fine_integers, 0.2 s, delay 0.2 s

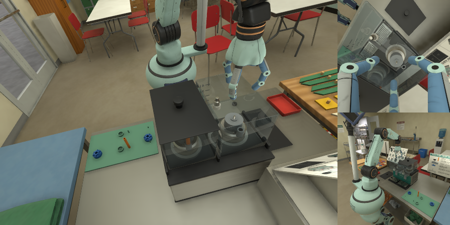R 509 114 1094, 0 0 -100, 98 21 0, 72, tips 0 -45 147, 38 22 147, -38 22 147. Base. Camera 868 -132 1418, -71 5 -70, 21 97 -15
50883,11351,109423,-19722,-24413,-33,7227,0,-4452,14666,3814,2215,14674,-3785,2199,14655,0,0,0

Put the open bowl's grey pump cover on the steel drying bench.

53929,9503,103679,-19802,-24481,-44,7270,0,-4513,14667,3888,2276,14707,-3811,2219,14659,-20,1,-2
